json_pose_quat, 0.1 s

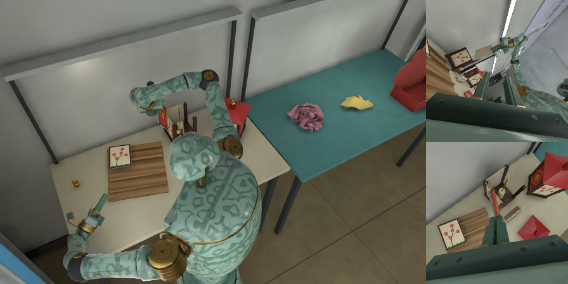R 458 -376 339, 2 -50 -86, -88 -41 22, 3. L 484 51 193, -8 -92 39, -54 37 76, 30. Base. Camera -204 544 1445, 24 -60 -77, -91 -41 3
{"right": {"position": [0.458, -0.376, 0.339], "rotation": [0.219, 0.828, -0.496, 0.141], "gripper": 0.003}, "left": {"position": [0.484, 0.051, 0.193], "rotation": [0.804, 0.521, -0.191, 0.214], "gripper": 0.030}, "base": [0.000, 0.000, 0.000]}

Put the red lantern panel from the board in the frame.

{"right": {"position": [0.435, -0.399, 0.356], "rotation": [0.164, 0.743, -0.638, 0.118], "gripper": 0.000}, "left": {"rotation": [0.804, 0.522, -0.190, 0.215]}}
